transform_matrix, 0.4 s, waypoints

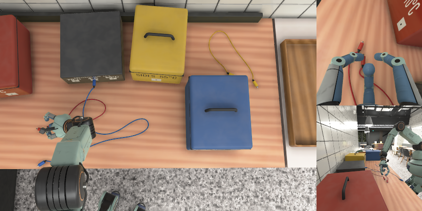R 356 417 49, -16 73 -66, 99 15 -7, 28, tips 0 -23 144, 20 11 147, 18 -11 96. Base. Camera 414 -34 1192, 17 6 -98, 41 -91 2
matrix: -0.044 0.986 -0.160 0.356 0.665 0.148 0.732 0.417 0.745 -0.074 -0.663 0.049; gripper: 0.028; thumb: 0.000 -0.023 0.144; index: 0.020 0.011 0.147; middle: 0.018 -0.011 0.096
base: 0.000 0.000 0.000

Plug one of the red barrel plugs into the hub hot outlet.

matrix: -0.197 0.917 -0.348 0.355 0.725 0.375 0.578 0.417 0.660 -0.138 -0.738 0.025; gripper: 0.029; index: 0.019 0.011 0.147
